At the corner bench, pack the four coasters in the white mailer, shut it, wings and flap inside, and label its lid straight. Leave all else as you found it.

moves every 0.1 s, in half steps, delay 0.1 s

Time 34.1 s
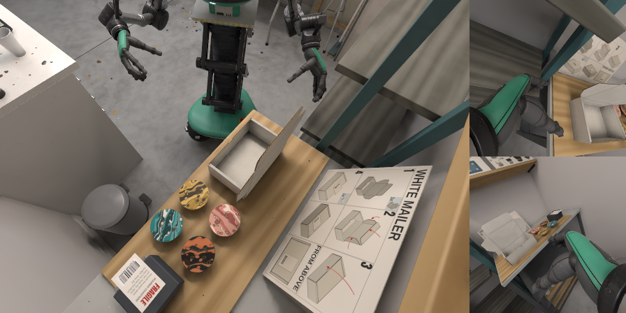C564 R433634403586543473476487404096t515488623i521606624m504606625r487607622l472604602e412661511 L565644387448549430414470542097t515512623i521394624m504394625r487393622l472396602e577659503

hold
B501497503
B504491512
B508482523
B512473534
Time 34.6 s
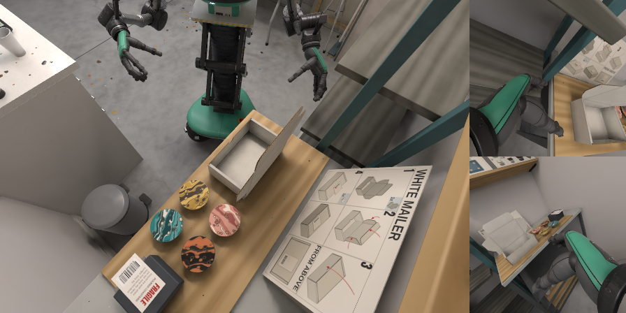C564 R434633401587543475478487403096t515488623i521606624m504606625r487607622l472604602e410661509 L566644388450549429414469540097t515512623i521394624m504394625r487393622l472396602e575659504

L492498498 B515464545
B519457555
B523451564
B526446571
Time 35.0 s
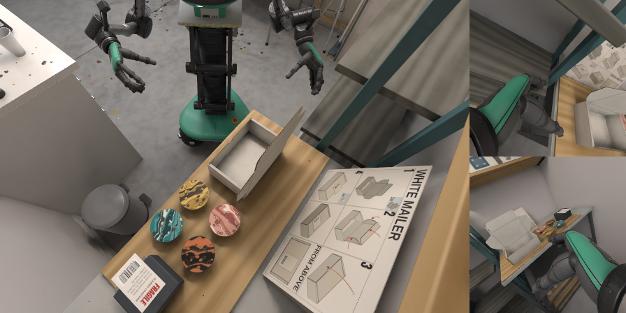C564 R432634389589543487492487401096t515488623i521606624m504606625r487607622l472604602e396661494 L565643395460549422409470528097t515512623i521394624m504394625r487393622l472396602e560659510

B528442576
B529439579
B529438580
B529438579
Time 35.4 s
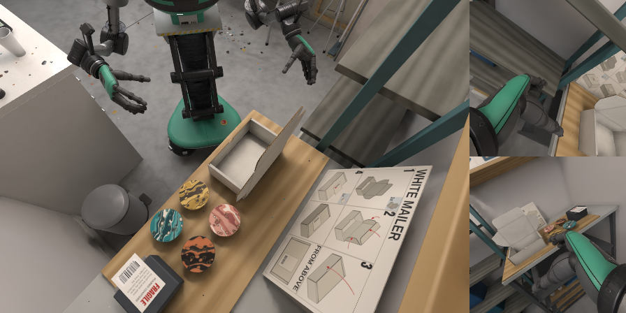C564 R434634369590543508514487402096t515488623i521606624m504606625r487607622l472604602e376661464 L562643404479549416405470506097t515512623i521394624m504394625r487393622l472396602e533659515

B529440577
B527444574
B524448568
B521453560
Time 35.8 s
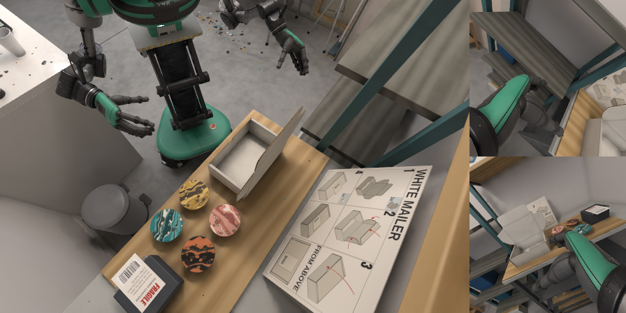C564 R440634349586543528536488407096t515488623i521606624m504606625r487607622l472604602e362661429 L557643412498549413406470485097t515512623i521394624m504394625r487393622l472396602e504659514

B518460551
B514468541
B510477530
B506486518
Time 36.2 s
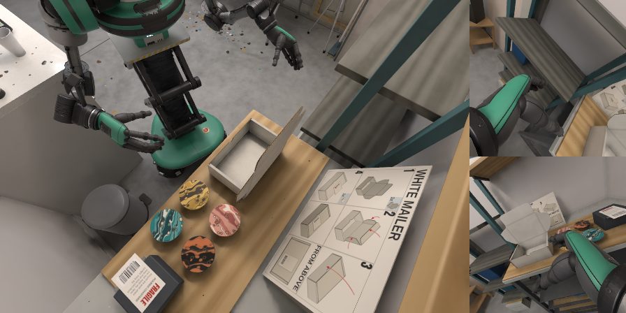C564 R447634337581543540549488414096t515488623i521606624m504606625r487607622l472604602e358661401 L553643417511549414409470471097t515512623i521394624m504394625r487393622l472396602e482659509

hold
hold
B500499501
B501498503
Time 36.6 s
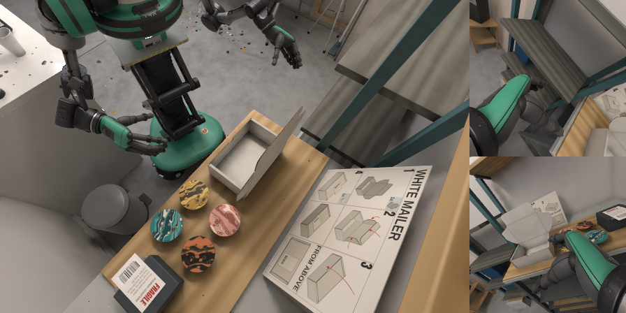C564 R448634337580543541550487414096t515488623i521606624m504606625r487607622l472604602e357661399 L553644418512549414410470470097t515512623i521394624m504394625r487393622l472396602e481659509

B502497504
B502496504
B502495506
B502495507
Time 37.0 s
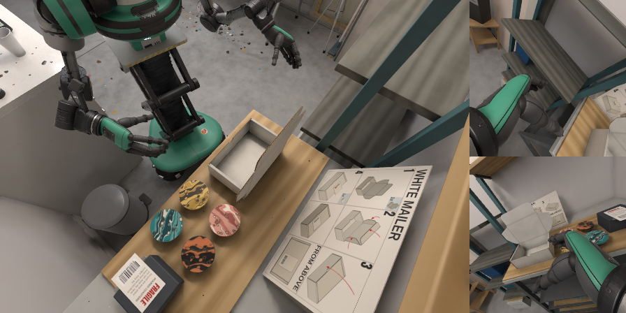C564 R449634335580543542551488415096t515488623i521606624m504606625r487607622l472604602e357661397 L553644417513549414410470469097t515512623i521394624m504394625r487393622l472396602e479659508

B502494508
B502493509
B503492510
B504492510
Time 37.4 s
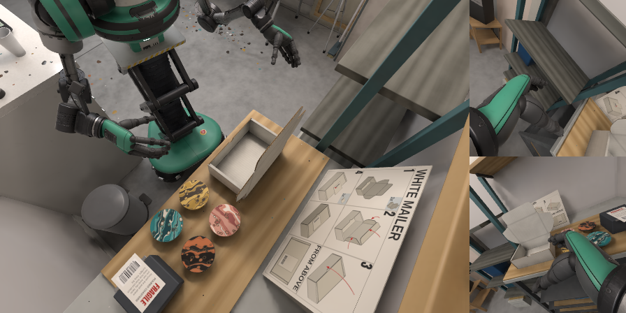C564 R450634334579543544553487416096t515488623i521606624m504606625r487607622l472604602e357661393 L552644419515549414411470467097t515512623i521394624m504394625r487393622l472396602e476659507

B504491511
B504491512
B504490512
B504490512
